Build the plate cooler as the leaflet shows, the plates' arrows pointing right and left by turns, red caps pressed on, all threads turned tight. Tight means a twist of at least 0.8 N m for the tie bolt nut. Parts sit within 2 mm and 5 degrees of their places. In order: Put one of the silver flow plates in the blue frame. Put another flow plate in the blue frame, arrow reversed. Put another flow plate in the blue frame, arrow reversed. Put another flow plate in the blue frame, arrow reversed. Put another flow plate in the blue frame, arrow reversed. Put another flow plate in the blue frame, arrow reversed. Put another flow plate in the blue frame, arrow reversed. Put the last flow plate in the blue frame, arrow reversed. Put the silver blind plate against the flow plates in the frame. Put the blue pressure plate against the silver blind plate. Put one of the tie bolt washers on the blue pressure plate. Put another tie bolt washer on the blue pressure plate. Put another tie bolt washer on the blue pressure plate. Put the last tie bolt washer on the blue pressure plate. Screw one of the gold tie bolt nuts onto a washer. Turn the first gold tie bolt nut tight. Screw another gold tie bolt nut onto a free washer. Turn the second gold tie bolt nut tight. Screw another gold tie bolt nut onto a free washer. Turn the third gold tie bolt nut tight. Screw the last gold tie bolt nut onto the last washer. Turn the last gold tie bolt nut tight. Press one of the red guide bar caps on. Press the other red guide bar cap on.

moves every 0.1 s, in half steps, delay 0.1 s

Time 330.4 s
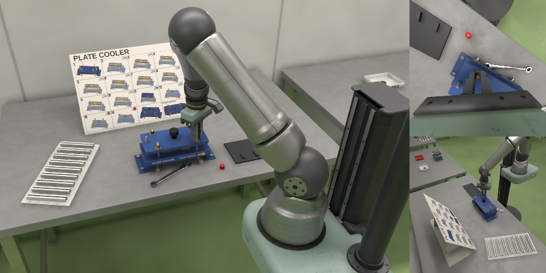C535 R492688519500600500443500418013e491571451

hold
hold
hold
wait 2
R500470500500498500500
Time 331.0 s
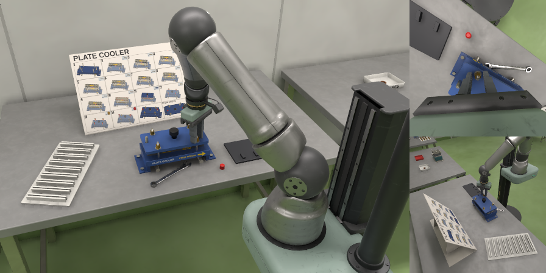C535 R492688520500600500443500418026e491571451

R499444497500490500500
R491444490500456500500
R481460482501418503500
R477476481501400503500
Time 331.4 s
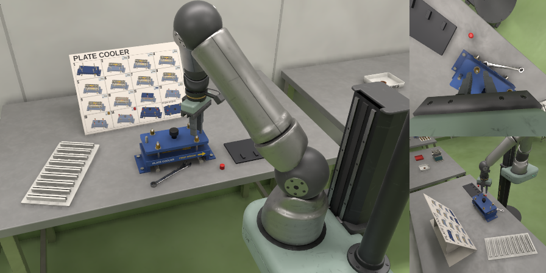C535 R491679518500600500456500410026e494565447

R478488479502396501500
R476498478502396501500
R476502478502396501500
R478506479503396499500
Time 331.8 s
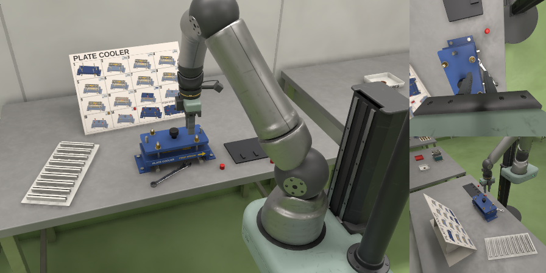C535 R486676514499600501533501405026e502559446

R476508478503396499500
R476510478504396501500
R478512479504396500500
R476514478503396499500
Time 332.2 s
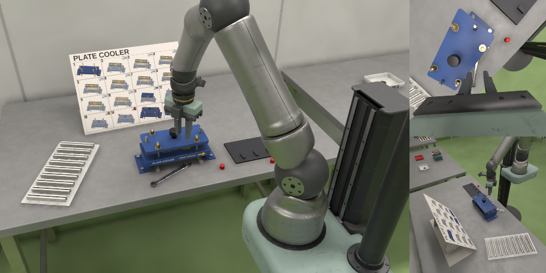C535 R481678509498600502591503458026e507557447

R476514478503396499500
R478516479504396500500
R477518476505396498500
R476520478505396498500
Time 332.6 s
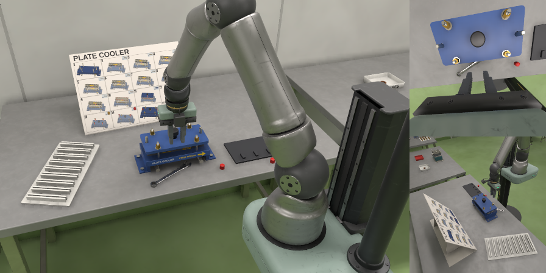C535 R476681504496600503593502537026e510556450

R478522479505396498500
R478524479507396498500
R476526478507398498500e507510526
R476528478506398496500e506512530
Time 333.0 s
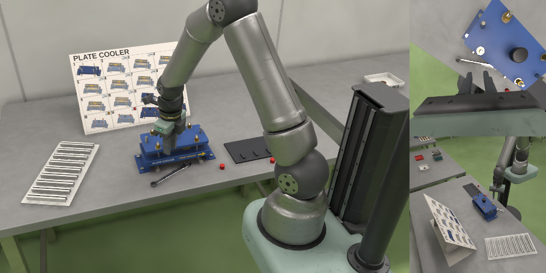C535 R470686499495600505538497592026e511557454

R478532479506396496500e497516529
R476538478508398497500e491520529
R480544479508406497500e487524529
R484546485505428498500e483528528
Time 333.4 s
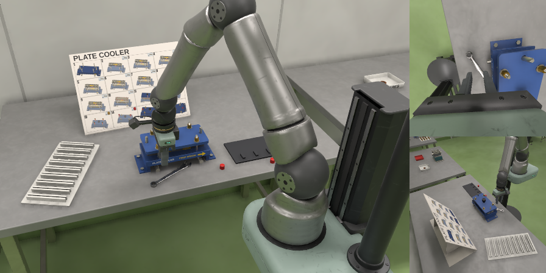C535 R465693494494600506461492592026e511561460

R489544489503454499500e481528523
R495528496503478499500
hold
R500498500500500500500
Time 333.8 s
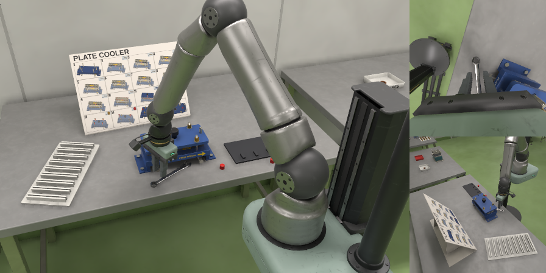C535 R463702492494600506428491569026e507566465

hold
hold
hold
R498524499
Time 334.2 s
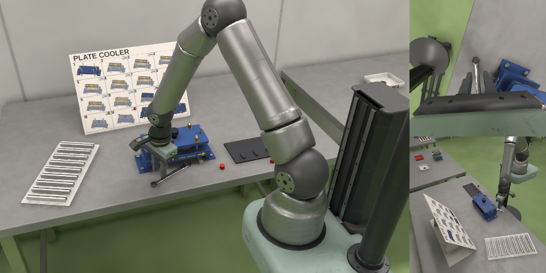C535 R463702492494600506428491569026e507566465

R496546499
R498544499
R500528500
R500514500
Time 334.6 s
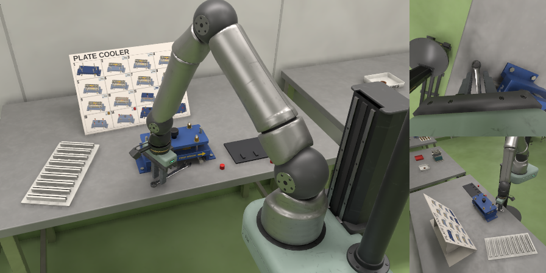C535 R462710492494600506428491569026e503571467

hold
hold
R502500501500502500474
hold
R500500500
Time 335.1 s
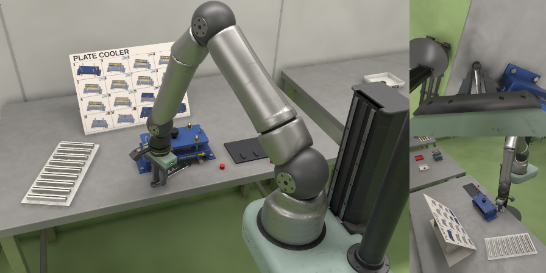C535 R462711492494600506429491570014e502572468

hold
hold
hold
R506498485
R511494472
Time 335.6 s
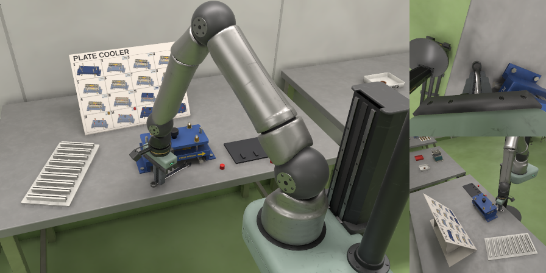C535 R462711492494600506429491570013e502572467

R514482469
R513468473
R506448483
R500430494
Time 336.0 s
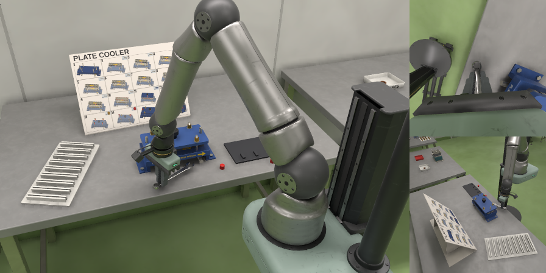C535 R465706485493600506429491570013e504567463

R497408501
R493392502500502500500
R489384502
R484384502500504500500
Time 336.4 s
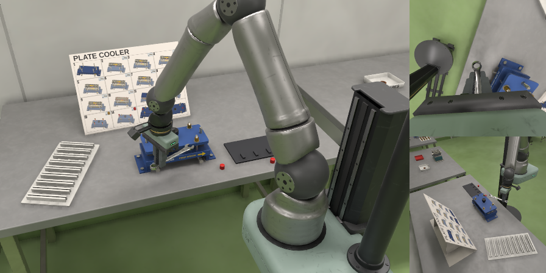C535 R464684485493600507430491570013e515556455

R479384505500506500500
R473386504498506499500
R463388507498510499500
R451392509500512500500
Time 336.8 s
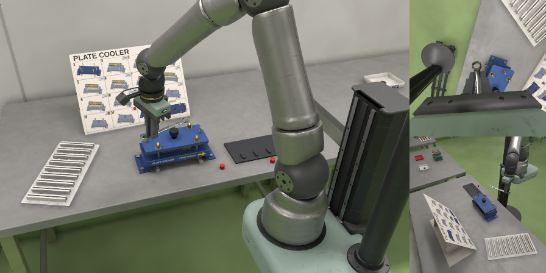C535 R459658486494600506433491574013e525548445

R436404510500516500500
R423426511500520500500
R415482515500522500500
R414538516500522500500
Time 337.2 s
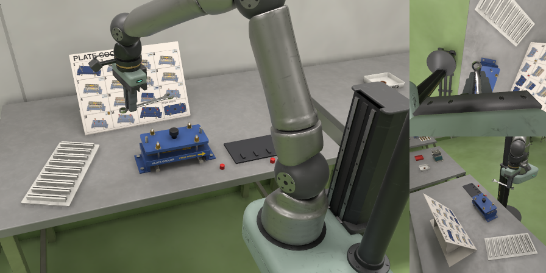C535 R444639488495600507444491582013e523549443

R431582512502518501500
R455606506502512501500
R475616503
R485618505500504500500
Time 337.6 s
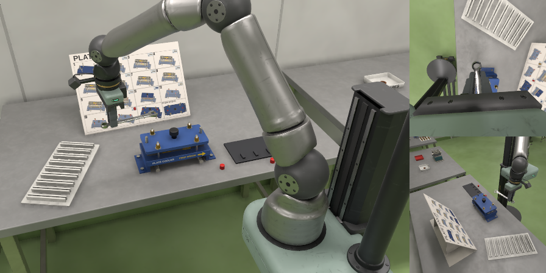C535 R431658491496600508454491588013e508558451

R493604502e463540529
R496588499
R498566499
R500546500
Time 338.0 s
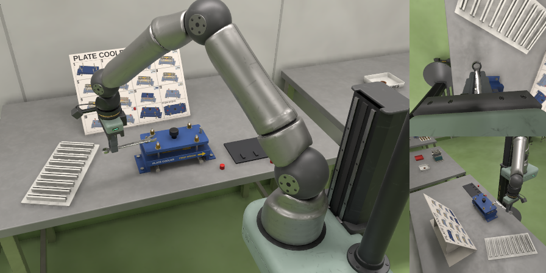C535 R429680491496600507455492589013e499567457

R500522500
R502506501
hold
hold
hold
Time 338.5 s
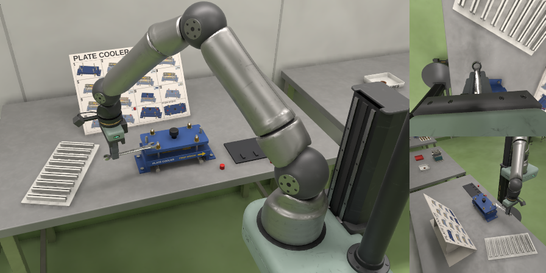C535 R429685491496600508455491589013e497570459

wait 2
R500502500
R500506500
R500510500
R500512500
R502510501
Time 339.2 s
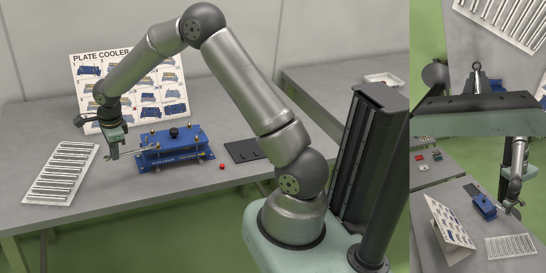C535 R429686491496600508455491589013e496571459

R505506504
R508502507
R508500507
R508500507
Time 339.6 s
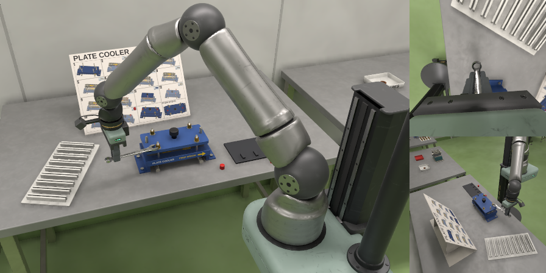C535 R430687492496600507455491589013e496571460

R510500508
R510500508
R512500509
R514500509503500499500
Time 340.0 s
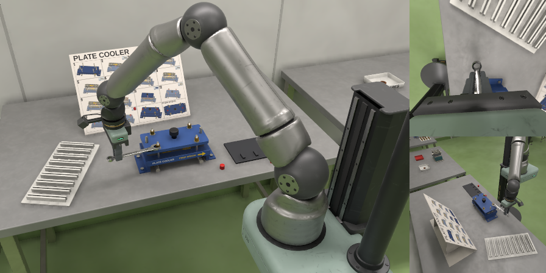C535 R431687493495600507455492589013e497571460

hold
hold
hold
R501500503
R493500495
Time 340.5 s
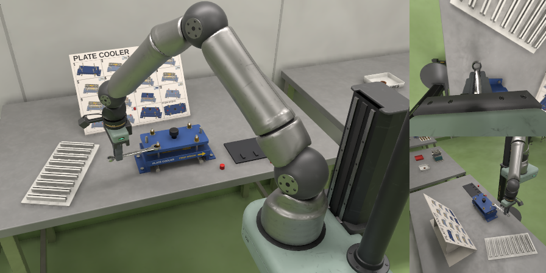C535 R431687493494600507455491589013e497570460

R487498489
R482494485
R480494486
hold
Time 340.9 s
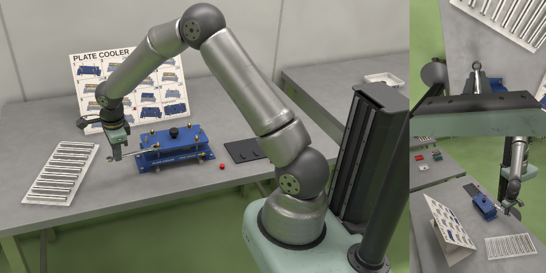C535 R430687491496600508455491589013e496571459

R500498500
hold
hold
hold
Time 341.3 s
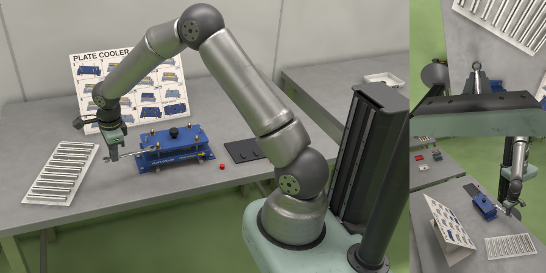C535 R428687491496600508455491589013e495571458

R501500503
R504500506
R505500508
R506500507
R506500507
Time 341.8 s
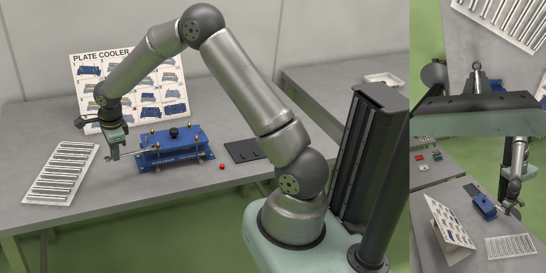C535 R429687492496600508455491589013e496571459

R510500508
R510498508
R511500511
R515500512
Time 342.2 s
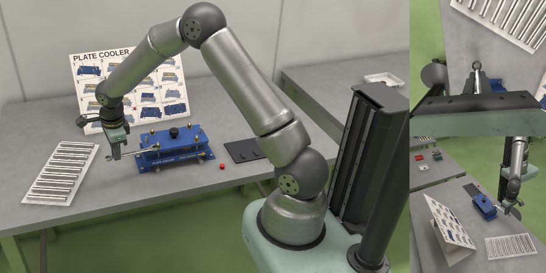C535 R430686492495600508455491589013e497570459

R517502511
R502500501500500500500
R499500504501500498500
hold
